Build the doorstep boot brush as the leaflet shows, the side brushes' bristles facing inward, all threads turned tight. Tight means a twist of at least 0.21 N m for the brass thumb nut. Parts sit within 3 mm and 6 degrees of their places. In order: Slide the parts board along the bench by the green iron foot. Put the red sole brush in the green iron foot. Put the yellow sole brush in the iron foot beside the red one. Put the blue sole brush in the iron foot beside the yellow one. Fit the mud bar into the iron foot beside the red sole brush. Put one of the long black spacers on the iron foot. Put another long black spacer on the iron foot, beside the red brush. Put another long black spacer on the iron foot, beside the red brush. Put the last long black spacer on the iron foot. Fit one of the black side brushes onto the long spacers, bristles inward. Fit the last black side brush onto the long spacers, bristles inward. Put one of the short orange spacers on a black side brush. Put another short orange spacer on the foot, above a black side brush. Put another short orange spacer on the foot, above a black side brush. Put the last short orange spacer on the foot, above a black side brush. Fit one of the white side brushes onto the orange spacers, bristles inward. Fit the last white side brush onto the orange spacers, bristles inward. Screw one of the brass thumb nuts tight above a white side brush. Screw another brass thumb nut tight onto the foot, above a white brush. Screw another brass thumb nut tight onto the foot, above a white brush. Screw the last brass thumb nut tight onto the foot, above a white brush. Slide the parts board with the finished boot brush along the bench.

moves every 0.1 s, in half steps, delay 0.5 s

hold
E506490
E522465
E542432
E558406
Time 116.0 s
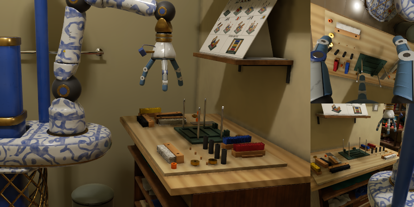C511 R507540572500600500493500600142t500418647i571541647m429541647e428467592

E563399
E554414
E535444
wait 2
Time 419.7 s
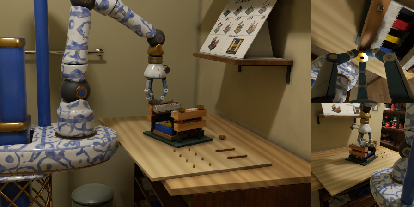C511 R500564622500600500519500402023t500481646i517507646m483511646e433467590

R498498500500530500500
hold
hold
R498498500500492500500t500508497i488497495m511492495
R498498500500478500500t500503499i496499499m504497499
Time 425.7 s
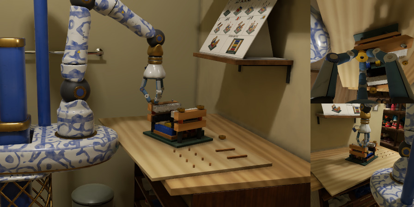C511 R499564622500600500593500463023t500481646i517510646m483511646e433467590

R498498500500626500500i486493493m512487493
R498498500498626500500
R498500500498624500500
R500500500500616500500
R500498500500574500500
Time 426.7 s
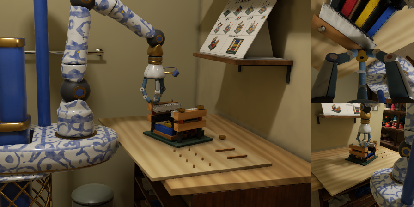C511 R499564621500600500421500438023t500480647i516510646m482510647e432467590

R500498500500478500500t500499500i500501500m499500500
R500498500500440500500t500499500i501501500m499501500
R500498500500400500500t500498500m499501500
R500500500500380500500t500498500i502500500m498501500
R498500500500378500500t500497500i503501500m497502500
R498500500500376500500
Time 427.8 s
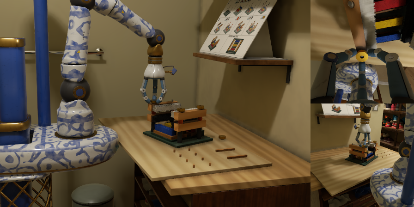C511 R499564621500600500514500401033t500475647i520512646m478512647e432467590

R500500500500376500500
R500498500500376500500
R500498500500376500500
R500500500500376502500
R500500500500378502500
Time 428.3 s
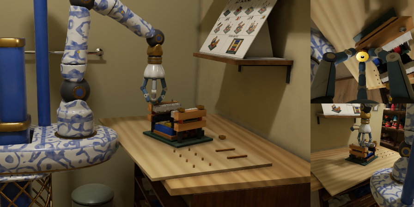C511 R499564621500600500595500470035t500475647i521512646m478513647e432467590

R500500500500378500500
R500500500500376500500
R500500500500376500500
R500500500500376500500
R500500500500376500500
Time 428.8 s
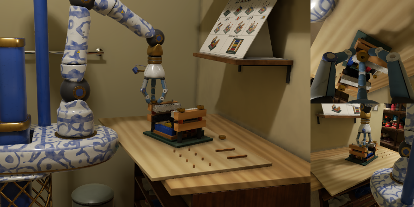C511 R499564621499600500569500572035t500475647i522512646m478513647e432467590

R500498500500376500500
R500500500500376500500
R500500498500376500500
R500500498500376500500t500502499m501499499
R500498500500378500500i499499500m502499499
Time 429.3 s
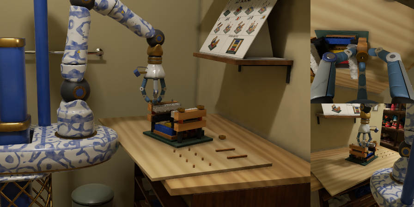C511 R499564621500600500466500594035t500475647i522512646m478513647e432467590

R500500500500386500500t500501500m502499500
R500500500500426500500
R500500500500470500500
hold
hold
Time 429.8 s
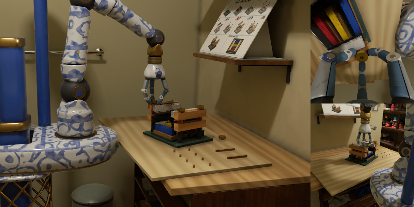C511 R499564621500600500401500511033t500476646i521512646m479512646e432467590

R500500500500506500500t500503500i498499500m503499500
R500500500500520500500t500506500i496498500m505498500
R500500500500560500500i496498500m505497500
R500500498500598500500t500500499i496498500m500499499
R498500498500618500500t500504498i496499499m504497498
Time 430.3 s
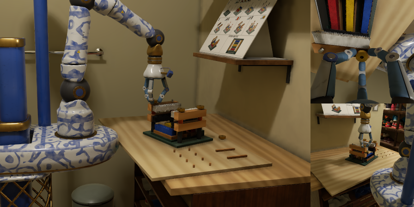C511 R499564621500600500403500477031t500476647i521512646m480511647e432467590

R500500500500624500500t500509496i491496496m510493495
R500500500500626500500t500513495i487494493m516489492
R500500500500624500500t500513495i485493492m517488491
R500498500500624500500i485494492m516488491
R500498500500624500500m515488492
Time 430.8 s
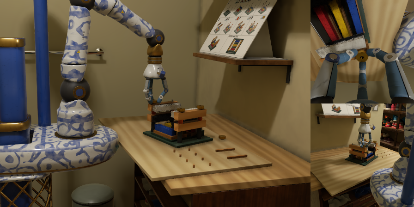C511 R499564621500600500407500538026t500479647i518509647m482512647e432467590

R502500500500624500500t500511495i485495493
R502500500500624500500m515487491
R502498498500624500500
R502498498500624500500
R500500498500626500500
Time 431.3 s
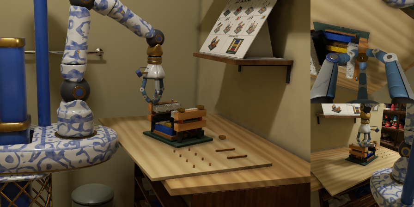C511 R499564621500600500494500600023t500481646i517508646m483512647e432467590

R500500498500626500500
R500498496500624500500i484496492
R500498496500624500500
R500500496500624500500
R500500496500624500500
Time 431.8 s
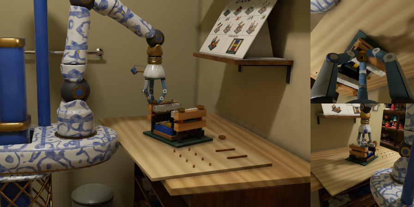C511 R499564622500600500587500549023t500481646i517509646m483512647e432467590

R498498496500626500500
R498498496498626500500
R498500496498624500500
R496500498500624500500
R496498498500624500500i484497493m514487491
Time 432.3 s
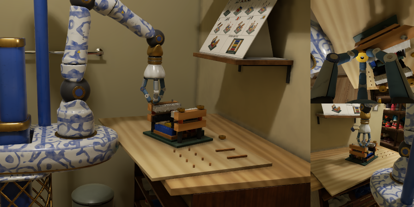C511 R499564622500600500583500444023t500481646i517509646m483511647e432467590

R496498498500624500500
R496500498500624500500
R496500500500616500500
R496498500500574500500
R498498500500530502500
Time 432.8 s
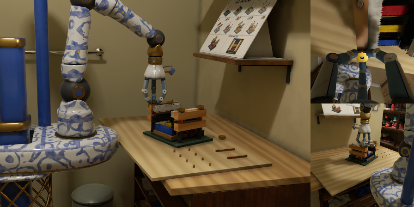C511 R500564621500600500485500401023t500481646i517509646m483511647e432467590

hold
hold
hold
R496498502498490500500t500508497i490498496m510492495
R496498502500476500500t500502499i498499499m503498499
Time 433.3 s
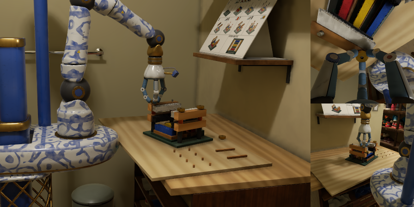C511 R500564621500600501420500440023t500481647i516509646m483510647e432467590

R496498500500438500500t500499500i501500500m500501500
R498498500500400500500t500499500i501501500m499501500
R498500502500380500500t500499500i501502500m498501500
R498500500500374500500t500499500i502502500m498501500
R498500500500374500500t500497499i503502499m497502499
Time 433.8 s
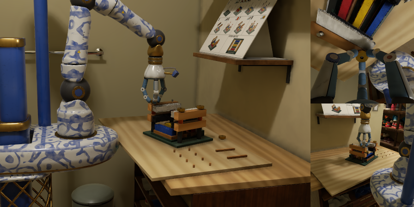C511 R500564621500600500424500435024t500480647i517510646m482510647e432467590

R500498500500376500500
R500500500500376502500m498501500
R500500500500376502500i501500500
R500500500502376500500i501500501
R500498500502376500500
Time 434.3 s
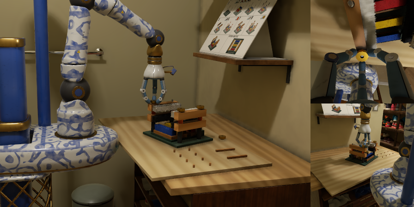C511 R499564621500600500515500401031t500477647i520512646m479512647e432467590

R500500498500378500500
R502500500500378500500
R500500500500376500500
R500500500500376500500
R500500500500376500500
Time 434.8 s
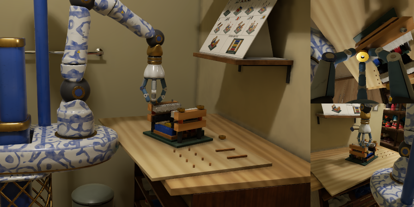C511 R499564621500600500595500470035t500475646i522513646m477513647e432467590

R500500500500376502500
R500498500500376500500
R500498500500376500500
R500500500500376500500
R500500500500376500500
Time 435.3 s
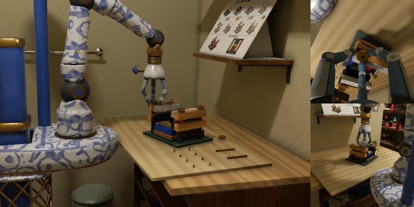C511 R499564621500600500569500572035t500475646i522513646m477513647e432467590

R500500500500376500500
R500500500500376500500
R500500500500376500500
R500500500500376500500t500502500i499499500m502499500
R500498500500378500500t500502499i497498499m505497498
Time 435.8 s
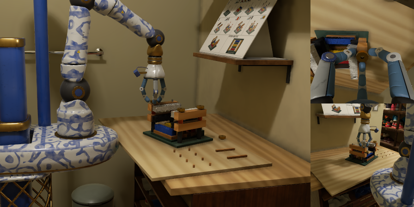C511 R499564621500600500466500594035t500475646i522513646m477513647e432467590

R500500500500384500500t500501500i499499500m502499500
R500500500500426500500t500503499i496497498m505497498
R500500500500470500500t500500501i500500501m499501501
Rt500502500i496498499m504498499
Rt500499501i502501501m498501501
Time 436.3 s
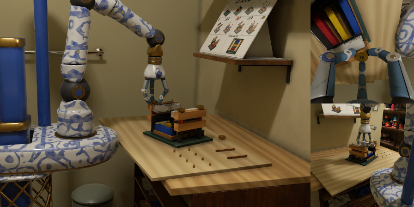C511 R499564621500600500401500511032t500476646i521512646m479512646e432467590

R500498498502502500500t500502501i499500501m501499501
R500498498502508500500t500504501i501501501m499501501
R500500500500518500500t500505500
R500500500498556500500t500504498i495497498m505497498
R498500500500594500500t500511494i486492493m515491492
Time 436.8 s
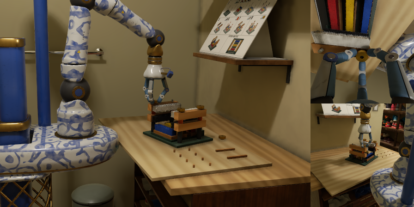C511 R499564621500600500403500477027t500478646i519511646m482511646e432467590

R498500500500614500500t500517491i478487488m522487487
R500500500500618500500t500519490i477487486m523486485
R500498498500618500500i479488487m522485486
R500498498500618500500
R500498498500620500500
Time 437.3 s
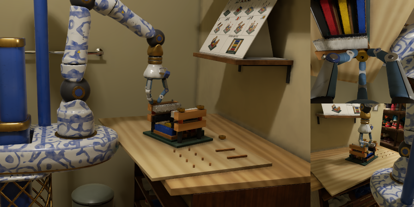C511 R499564621500600500401500515024t500480647i517510646m483511646e432467590

R500498498498620500500
R500498498500620500500
R500498498500618500500i479487487m521484486
R500498498500618500500
R500498498500618500500
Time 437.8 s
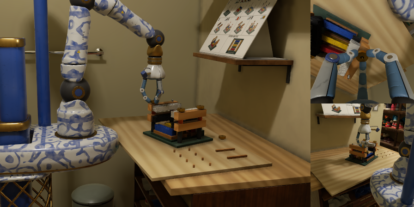C511 R499564621500600500465500594022t500481646i516510646m484511646e432467590

R498498498500620500500m520483487
R498498498500620500500
R498498498500618500500
R498498498500618500500
R498498498500620500500
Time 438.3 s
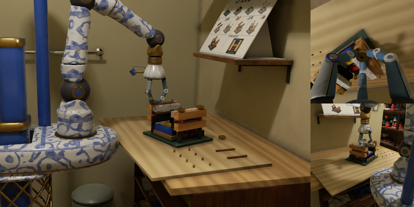C511 R499564622500600500565500576022t500481646i517509646m484511646e432467590

R498498498500620500500
R498498498500618500500m519482486
R498498498500618500500
R498498498500620500500
R498498500500620500500
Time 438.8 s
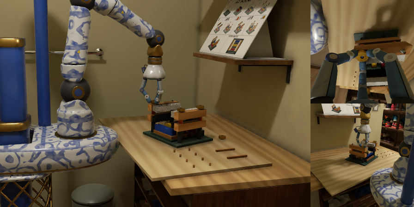C511 R499564622500600500598500479022t500481646i517509646m484511646e432467590

R498498500500618500500
R498498500500618500500
R498498500500620500500
R498498500500616500500
R498498500500600500500
